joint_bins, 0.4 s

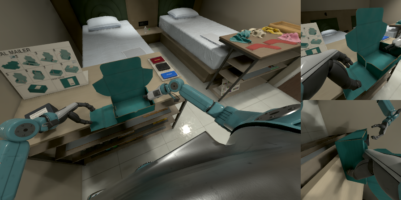R joints 19 37 -21 99 67 -52 -88, 516 -223 26, 61 0 -79, 3 100 2, 3, tips 14 47 122, 20 66 124, 4 65 125. L joints 26 32 -21 109 58 -66 25, 480 127 113, -14 -54 -83, -96 29 -3, 57, tips 15 -11 125, 21 -83 126, 4 -83 125. Torso joints 316. Base. Head -27 53. Camera 129 -32 563, 53 -27 -80, -45 -89 0

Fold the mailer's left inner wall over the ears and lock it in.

128 128 128 128 128 128 128 0 128 128 128 128 128 128 128 128 128 88 150 156 126 173 151 96 229 129 140 128 128 116 128 128 116 128 128 128 128 128 128 128
